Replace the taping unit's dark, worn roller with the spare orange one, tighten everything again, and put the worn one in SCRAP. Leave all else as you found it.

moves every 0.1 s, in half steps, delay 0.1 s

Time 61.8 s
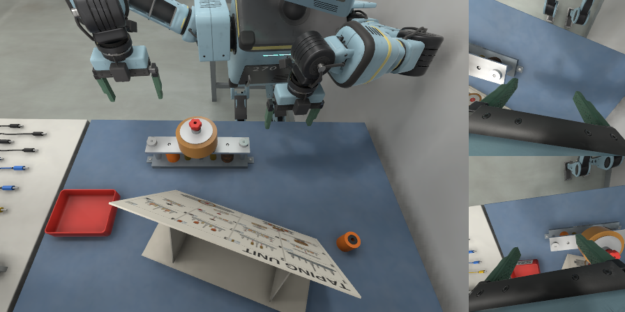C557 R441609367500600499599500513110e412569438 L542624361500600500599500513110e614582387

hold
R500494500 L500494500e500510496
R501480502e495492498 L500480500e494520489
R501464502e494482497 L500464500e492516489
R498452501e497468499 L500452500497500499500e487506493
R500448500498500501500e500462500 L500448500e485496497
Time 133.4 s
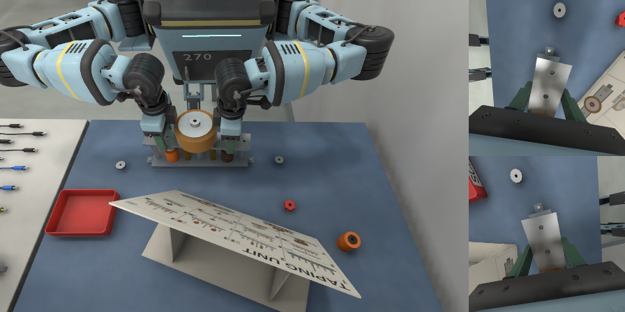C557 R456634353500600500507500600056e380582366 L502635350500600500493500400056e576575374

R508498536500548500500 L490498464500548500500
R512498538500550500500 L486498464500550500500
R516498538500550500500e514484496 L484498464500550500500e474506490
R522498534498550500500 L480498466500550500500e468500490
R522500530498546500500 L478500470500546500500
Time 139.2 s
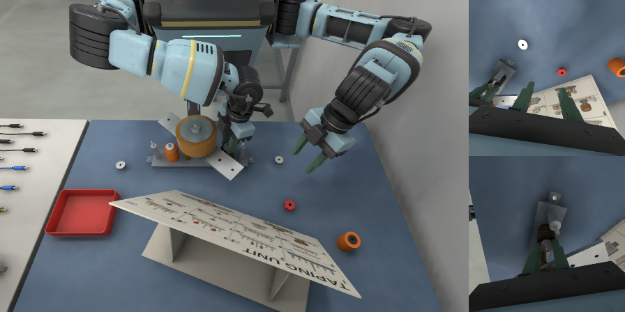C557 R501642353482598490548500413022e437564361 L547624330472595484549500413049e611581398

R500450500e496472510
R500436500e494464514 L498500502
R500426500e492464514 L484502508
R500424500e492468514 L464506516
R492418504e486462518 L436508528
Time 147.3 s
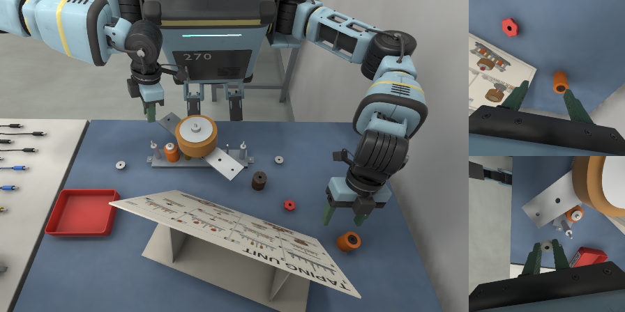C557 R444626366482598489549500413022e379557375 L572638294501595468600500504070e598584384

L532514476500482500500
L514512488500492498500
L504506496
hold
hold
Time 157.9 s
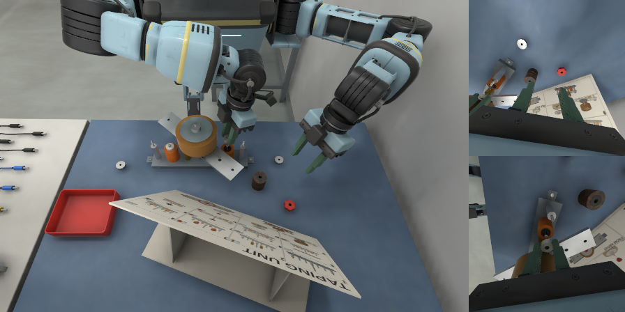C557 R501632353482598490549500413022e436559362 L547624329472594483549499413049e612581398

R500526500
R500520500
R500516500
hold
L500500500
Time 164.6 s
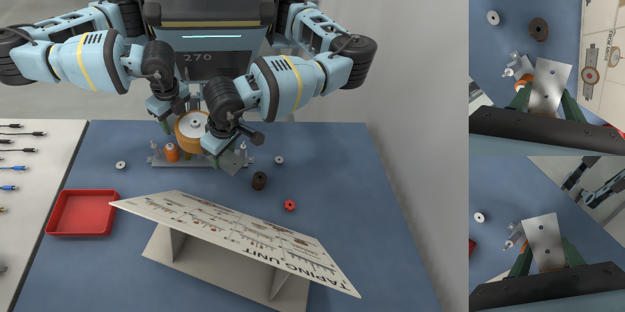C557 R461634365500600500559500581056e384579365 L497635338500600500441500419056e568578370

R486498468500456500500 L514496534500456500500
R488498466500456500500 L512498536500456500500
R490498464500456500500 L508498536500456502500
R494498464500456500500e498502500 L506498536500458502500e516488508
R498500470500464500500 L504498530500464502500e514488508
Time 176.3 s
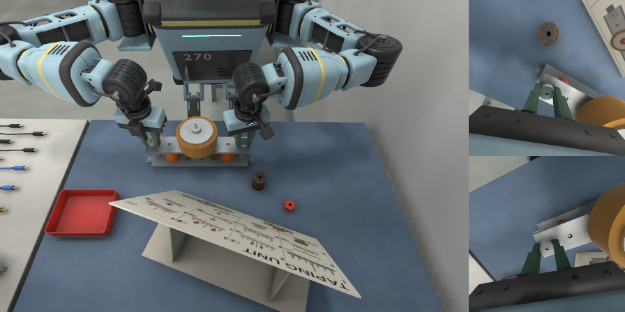C557 R446637351501600500597499477025e372582372 L511638353500600500402500480025e585582376

R498502502500614502500e500486502 L500502500500616500500e502506500
R498502502500614502500 L500502500500616500500
R498502502500614502500 L500500500500614500500
R498502502500608502500 L502500500500606500500e502510500
R498502502500568502500 L502500500500566500500
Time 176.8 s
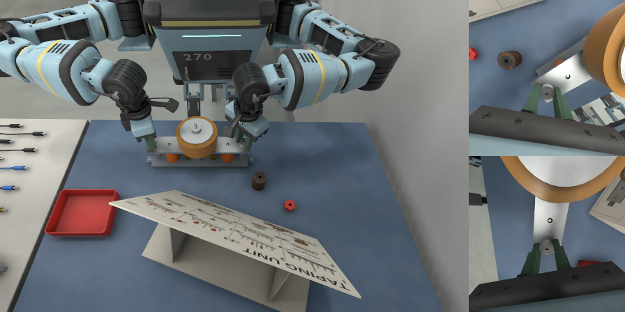C557 R446637351501600500526500403025e372580372 L511638353500600500437500578025e585584376

hold
R498502502500504502500
hold
R498502502500500502515 L502500500500500500515
hold
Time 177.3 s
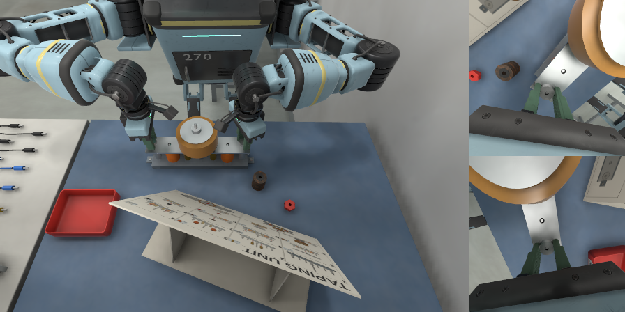C557 R446637351501600500507500400025e372580372 L511638353500600500453500588025e586585376

hold
hold
R500500500500492500500 L498500500500492500500
R500500500500454500500 L498500500500452500500e498490500
R500500500500412500500 L500500500500410500500
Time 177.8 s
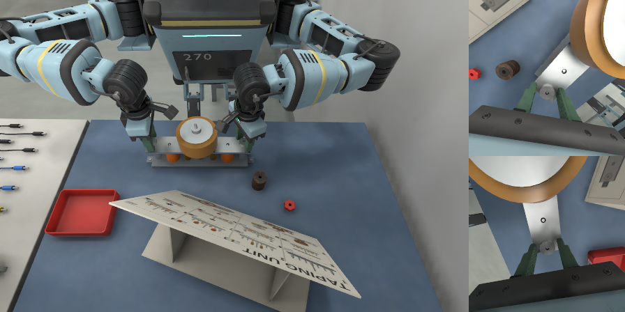C557 R446637351500600500514500401040e372580372 L512638353500600500447500585040e586585376

R500500500500394500500e500506498 L500500500500392500500
R500500500500390500500 L500500500500390500500
R500500500502390500500e500504500 L500500500500390500500e498492500
R500500500502390500500 L500502500500390500500
R500498498500390500500 L500500500500390500500e502490502
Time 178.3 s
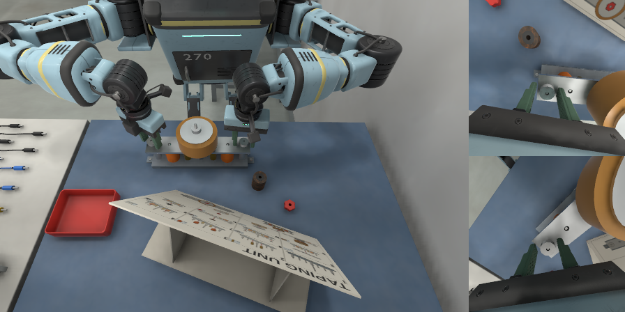C557 R446637351500600500591500460040e372581372 L512638353500600500400500499040e585582376

R500500500500390500500 L500500500500390500500
R500500500502390500500e500502500 L500500500500390500500e496486500
R500500500502390500500 L500500500500390500500
R500500500500390500500 L500500500500390500500
R500502500500390500500e498506500 L500500500500390500500e500488500
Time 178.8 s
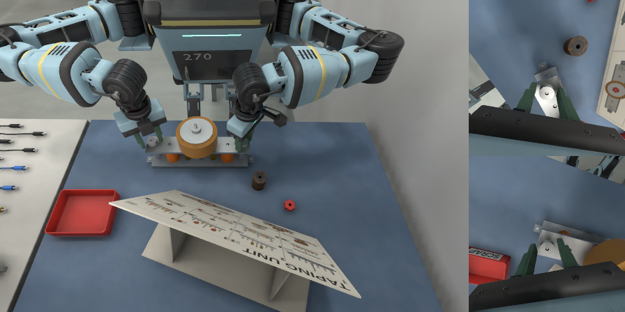C557 R446637351500600500580500560040e372583371 L512638353500600500452500412040e585579377

R500500500500390500500 L500498500500390500500
R500500500500390500500 L500500500500390500500e498486502
R500500500502390500500 L500502500500390500500
R500500500502388500500e500504498 L500500500500390500500e498488500
R500500500500390500500 L500500500500390502500
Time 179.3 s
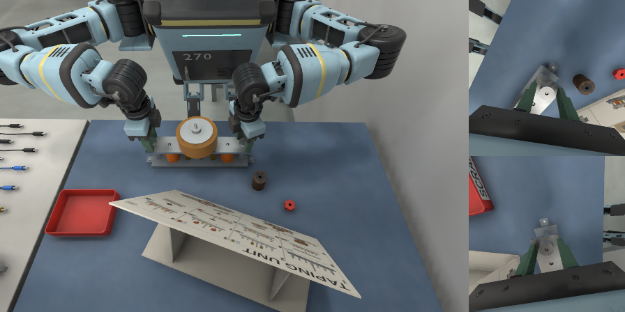C557 R446637351500600501487500599040e372585371 L512638353501600500552500415040e585577377

R500500500500390500500 L500498500500390502500e498482504
R500500500500390500500 L500500500500390500500
R500500500500390500500e500500500 L500500500500390500500
R500500500500390500500 L500500500500390500500
R500500500500390500500 L500498500500390500500
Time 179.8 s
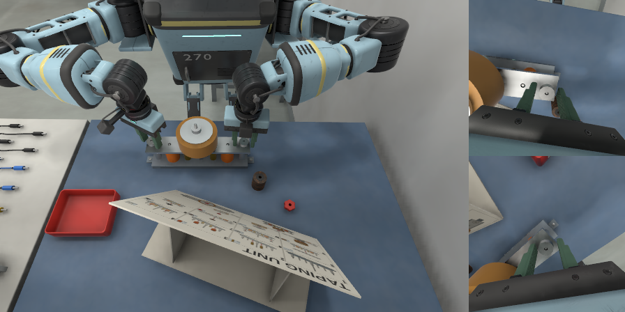C557 R446637351500600500407500538040e372586371 L512638353500600500600500504040e584572378

R500502500502390500500 L500500500502390500500e496480504
R500500500502390500500 L500500500500390500500
R500500500500390500500e500500500 L498500500500390500500
R500500500500396500460 L500500502500396500460
R500500500500436500500 L500500500500436500500
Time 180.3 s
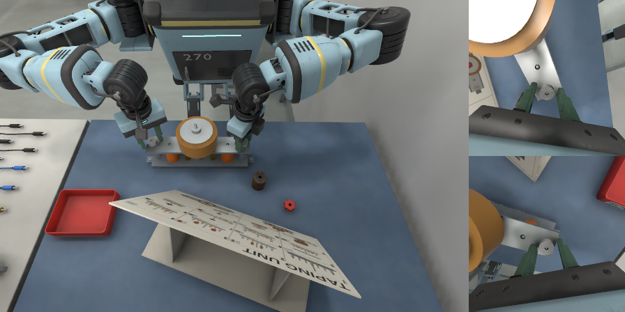C557 R446637351500600500421500438040e372588371 L512638353500600500546499589037e583568379

L500500500500478500500
hold
R500500500500508500500 L500502500500510500500
R500500500500546498500 L500502500500548500500
R500500500500588498500e498494502 L500502500500590500500e504510498
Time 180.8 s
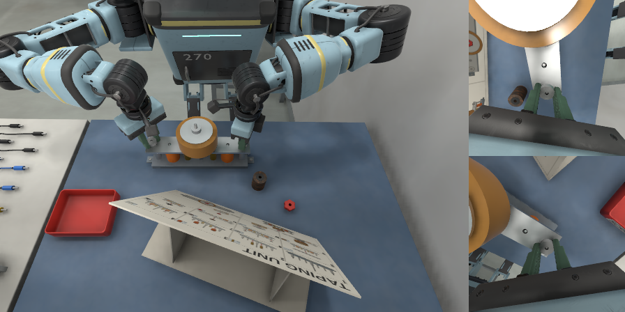C557 R446637351500600500429500430025e372588371 L512638353500600500536500593025e583567379

R500500500500608500500 L500502500500608500500
R500500500500612500500 L500502500500612500500
R500500500500610500500e498492502 L500502500500612500500e506516498
R498500500500610500500 L500502500500612500500
R498500500498612500500 L500502500500612500500
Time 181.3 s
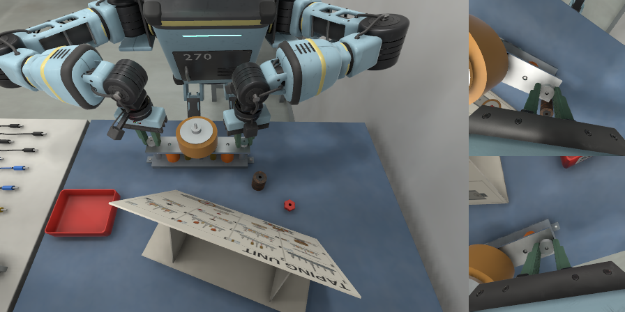C557 R446637351500600500403500524025e372587371 L512638353500600500598500517025e584571378

R498500500498612500500e498492502 L500502500500612500500e504514498
R496500500500610500500 L500502500500612500500
R496500500500610502500 L500502500500612500500
R496500500500612502500e500490500 L500502500500612500500e504514496
R496500500500612502500 L500502500500610500500
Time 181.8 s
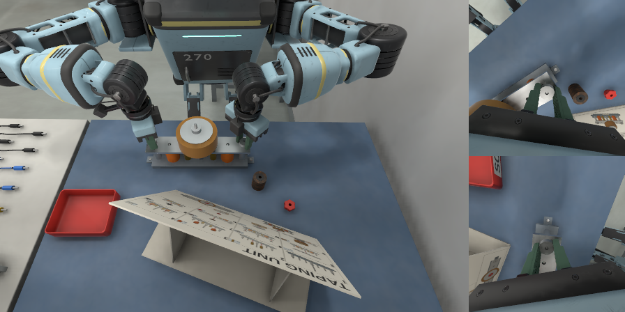C557 R447637351501600500474500596025e372586371 L512638353500600500562500422025e585576377

R496500502500612502500 L500502500500610500500e502512496
R496500502500610502500 L500502500500612500500
R496500502500610502500 L500502500500612500500e500510498
R496500504500612502500e498490502 L500502500500612500500
R496500504500612502500 L500502500500612500500
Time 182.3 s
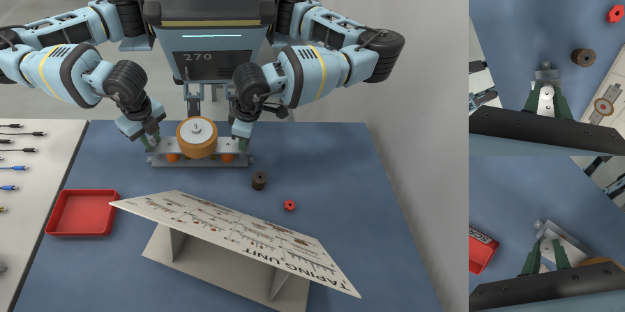C557 R447637351501600500572499570025e372584371 L511638353500600500462500408025e585579377

R496500504500610502500 L500502500500610500500e500512498
R496500504500610502500 L500502500500610500500
R496500504500610502500e500490502 L500502500500612500500e498508498
R498500504500612502500 L500502500500612500500
R498500504500612502500 L500502500500612500500
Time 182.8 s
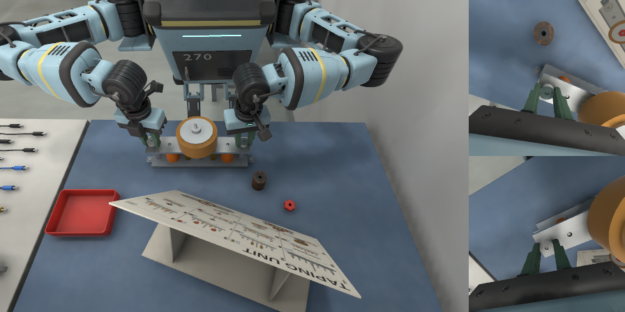C557 R446637351501600500596499471025e372582372 L511638353500600500401500489025e585582377

R498500504500610502500e502490500 L500502500500612500500e498508498
R500500504500610500500 L500502500500612500500
R500500504500610500500 L500502500500612500500
R500500504500602500500e502490500 L500502500500604500500e502504500
R500500502500564500500 L500502500500564500500
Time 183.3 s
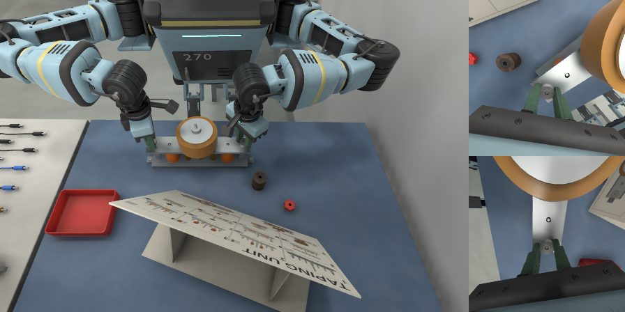C557 R446637351500600500522500403025e372581372 L511638353500600500442500581025e585585376

R500500502500522500500
hold
L500502500500500500500
hold
R500500502500500500515 L500502500500500500515
hold
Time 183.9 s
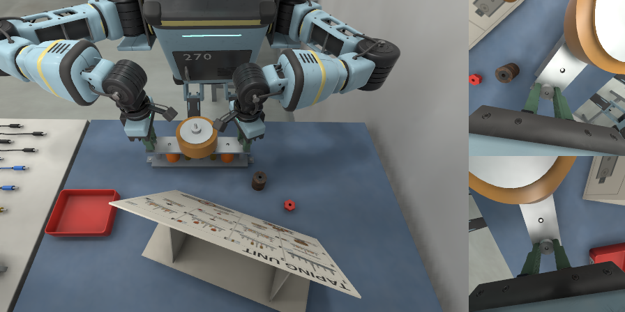C557 R446637351500600500503500400025e372579372 L511638353500600500458500591025e585584376

hold
R500500500500498500500
R500500500500490500500 L500498500500492500500
R500500500500452500500 L500498500500452500500
R500500500500412500500 L500500500500410500500
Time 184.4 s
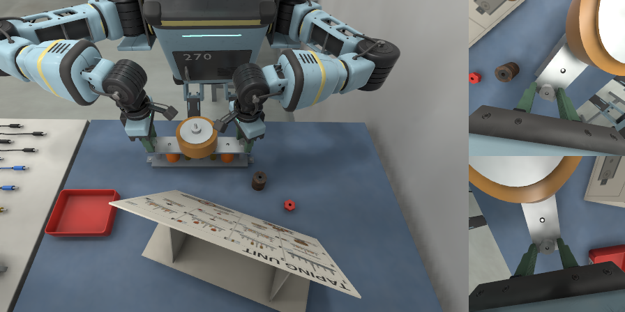C557 R446637351500600500511500401040e372580372 L511638353500600500452500588040e585584376

R500500500502394500500e502504498 L500500500500394500500e502490502
R500500500502390500500 L500500500500390500500
R500500500500390500500 L500500500500390500500
R500500500500390500500e500504498 L500500500500390500500e502492502
R500500500500390500500 L500500500500390500500
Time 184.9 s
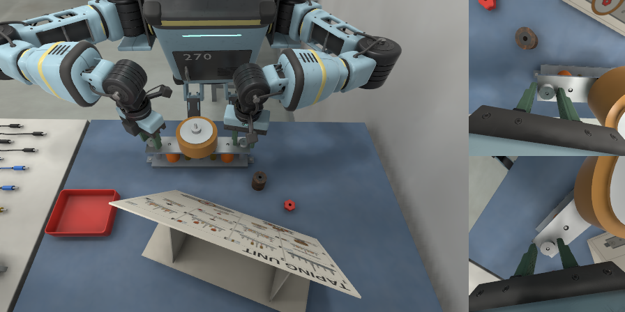C557 R446637351500600500590500457040e372582372 L512638353500600500400500505040e586583376

R500500500500390500500 L500500500500390500500e500486502
R500500500500390500500 L500500500500390500500
R500500500502388500500e502506498 L500498500500390498500
R500502500502390500500 L500500500500390500500
R500500500500390500500e500500500 L500500500500390500500e498486500
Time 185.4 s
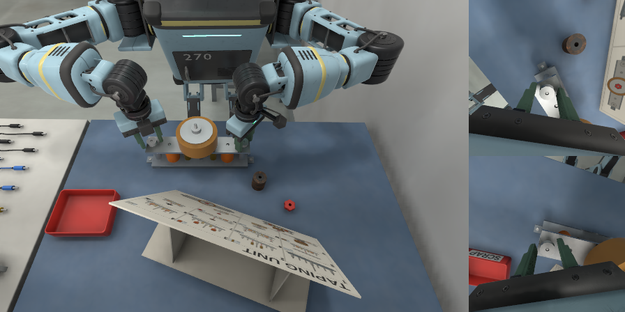C557 R446637351500600500582500558040e372584371 L512638353500600500447500415040e585580377

R500500500500390500500 L500502500502390500500
R500500500500390500500 L500500500500390500500
R500500500500390500500 L500500500500388500500e498486502
R500500500500390500500 L500500500500388500500
R500500500500390500500 L500500500500390500500
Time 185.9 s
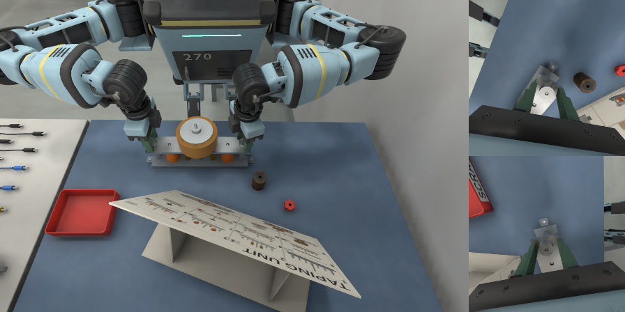C557 R446637351500600500490500599040e372585371 L512638353500600500548500412040e585577377

R500502500502390500500e502504498 L500500500500390500500e498486502
R500500500500390500500 L500498500500390500500
R500498500500390500500 L500500500500390500500e500484504
R500500500500390500500e500502500 L500500500500390500500
R500500500500390500500 L500500500500390500500
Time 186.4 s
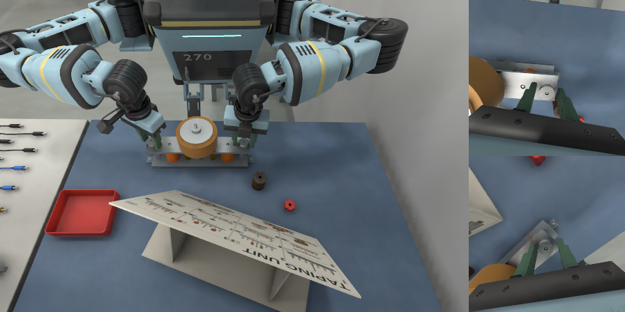C557 R446637351500600500408500540040e372587371 L512638353500600500600500499040e584573378

R500500500500390500500 L500498500500390502500
R500502500502388500500 L500502500500390500500e498484504
R500500500502388500500e498504500 L500500500500390500500
R500500500500398500460 L498498500500398500460
R500500500500438500500 L500500500500438500500
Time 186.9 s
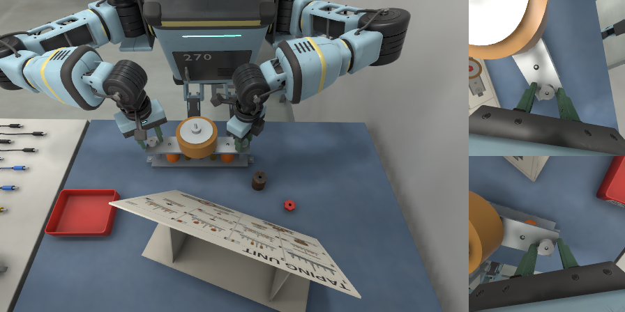C557 R446637351500600500420500440040e372588371 L512638352500600500551500586040e583569379

R500500500500478500500 L500502500500478500500
hold
R502500500500508500500 L500500500500508500500
R502500500500548500500e500492500 L500500500500548500500
R500500500500590500500 L500500500500590500500
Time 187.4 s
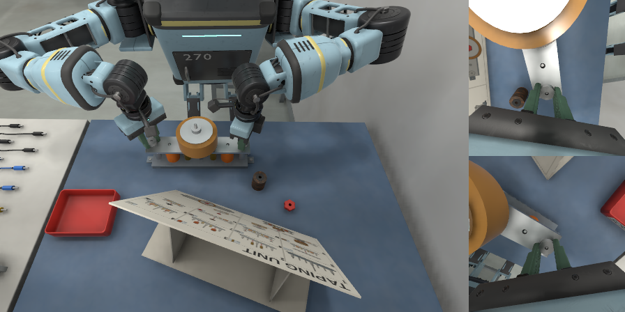C557 R446637351500600500427500432025e372589371 L511638353500600500541500591025e583568379

R500500500498608500500 L500500500500606500500e506514498
R500500498498610500500 L500500500500610500500
R500500498498610500500e500492502 L500500500500610500500e502514498
R498500498498610500500 L500500498500610500500
R498500498498610500500 L500500498500610500500e504514498
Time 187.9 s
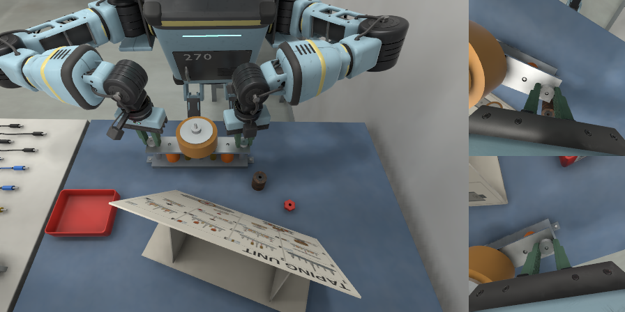C557 R446637351500600500404500526025e372587371 L512638353500600500599500513025e584572378

R498500498498610502500 L500500498500610500500
R496500498498612502500e500490502 L500500498500610500500e502512500
R496500500500612502500 L500500498500610500500
R496500500500610502500 L500500500500610500500
R494500500500610502500e498490502 L500500500500610500500e504512500
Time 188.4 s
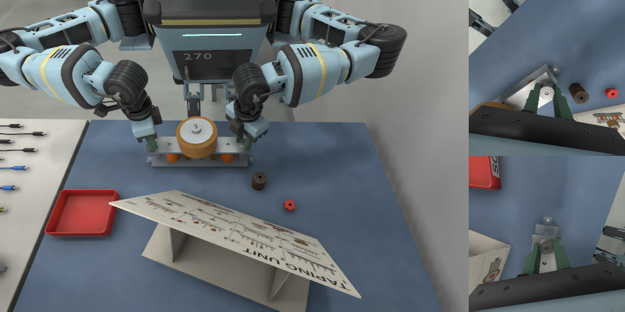C557 R447637351501600500476500597025e372586371 L512638353500600500560500420025e585576377

R494500502500610502500 L500500500500610500500
R494500502500610502500 L500500500500610500500e500510498
R494500502500610502500 L500500500500610500500
R494500504500612502500e500490502 L500500500500612500500e500510498
R494500504500612502500 L500500500500612500500
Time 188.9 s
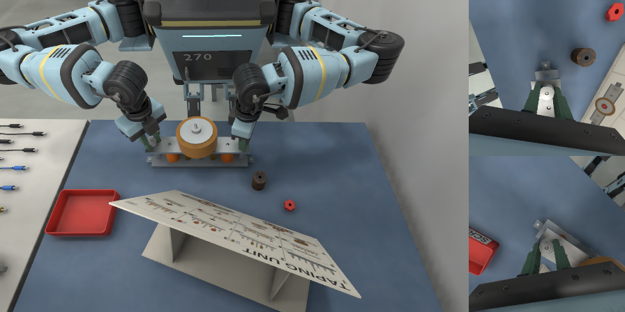C557 R447637351501600500572499569025e372585371 L512638353500600500460500408025e585579377

R496500504500610502500 L500500500500610500500e498508498
R496500506500610502500 L500500500500610500500
R496500506500610502500e498490502 L500500500500610500500
R498500506500610502500 L500500500500610500500e502506500
R498500506500610502500 L500500500500610500500
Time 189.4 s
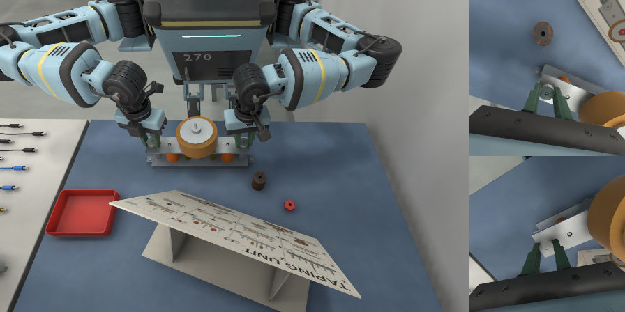C557 R446637351501600499596499470025e372582372 L511638353500600500400500490025e585582376

R498500506502610500500 L500500500500610500500
R500500506502610500500e500492502 L500500500500612500500e502504500
R500500504500610500500 L500500500500610500500
R500500504500602500500 L502500500500602500500
R500500504500562500500 L502500500500564500500
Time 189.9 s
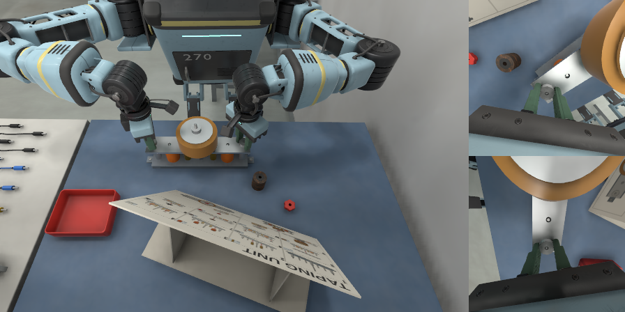C557 R446637351500600500522500402025e372580372 L511638353500600500442500581025e585584376

R502500502500522500500 L502500500500522500500
hold
hold
R502500502500498500515 L502500500500500500515
hold
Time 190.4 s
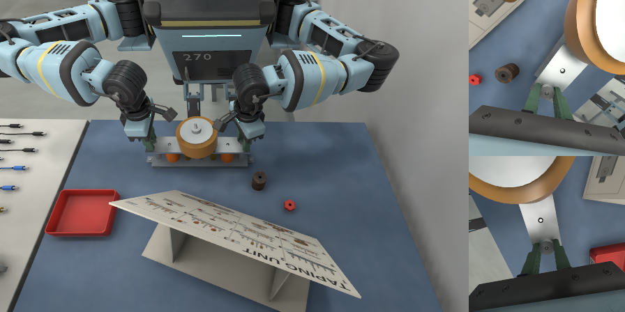C557 R446637351500600500503500400026e372580372 L511638353500600500458500591025e586585376

hold
hold
R498500500500492500500 L498500500500492500500
R498500500500456500500e500496500 L498500500500456500500e498490500
R500500500500418500500 L500500500500418500500
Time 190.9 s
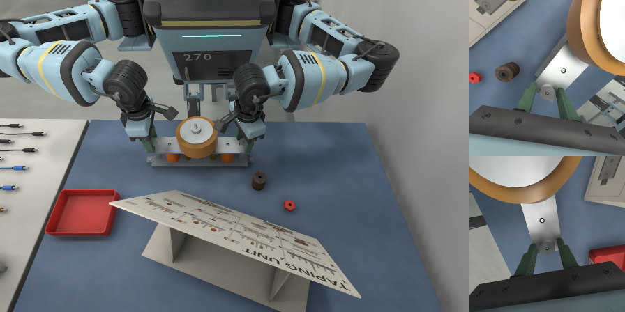C557 R446637351500600500511500401040e372580372 L512638352500600500452500588040e586585376

R500500500502402500500 L500500500500400500500
R500500500502398500500 L500502500500398500500e498492500
R500500500500398500500e500500498 L500500500500398500500
R500500502500398500500 L500498500500398500500
R500500500500398500500 L500500500500398500500
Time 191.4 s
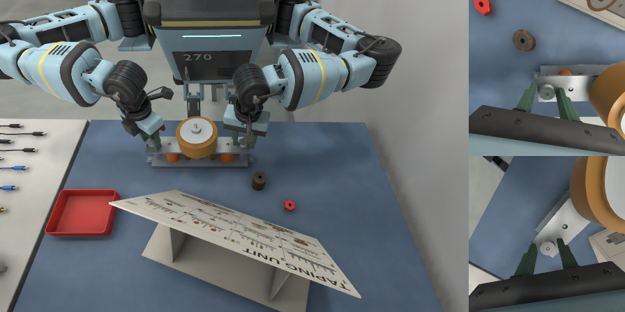C557 R446637351500600500587500450040e372581372 L512638352500600500401500512040e585583376

R500502500502396500500 L500502500500398500500e498494500
R500500500502396500500 L500500500500398500500
R500500500500398500500e500502500 L500498502500398500500e496488500
R500500500500398500500 L500500500500398500500
R500498500500398500500 L500500500500398500500e500486502
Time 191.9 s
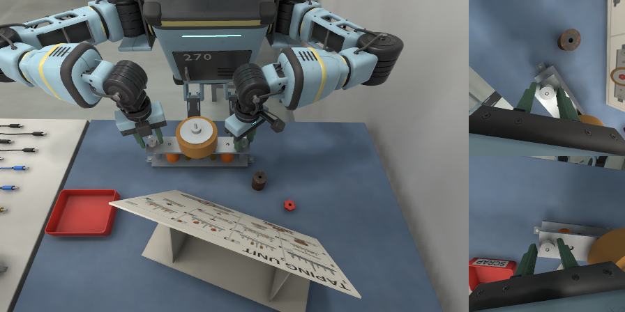C557 R446637351500600500589500545040e372583371 L512638353500600500434500425040e585581377

R500500500500398500500 L500500500500396500500
R500500500500398500500e500500500 L500500500500398500500
R500500500502398500500 L500500500500398500500
R500500500502406500500 L500500500500404500500
R500502500500442500500 L500500500502442500500
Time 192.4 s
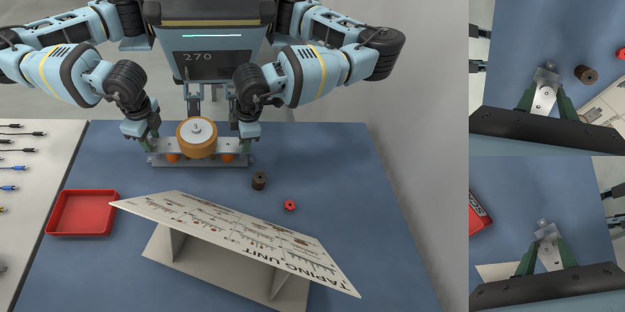C557 R446637351500600500513499599040e372584371 L512638353500600500526500403040e585578377

R500500500498480500500 L500500500500480500500
hold
R500500500500500500460 L500500500500500500460
hold
hold
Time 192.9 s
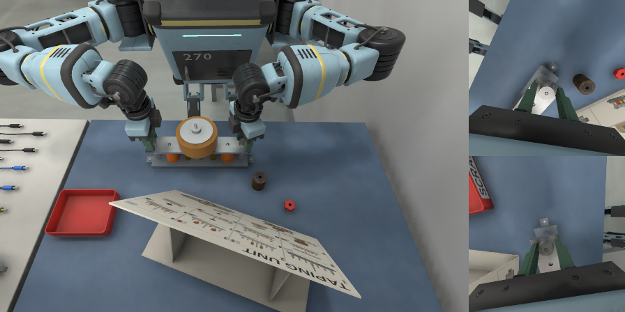C557 R446637351500600500496500600027e372585371 L512638352500600500542500409030e585578377

hold
R500500502500508500500 L500500500500508500500
R500500502500544500500 L500500500500544500500e500500498
R500500502500582500500 L500500500500580500500
R500500502500600500500e500490500 L500500500500596500500e502508502
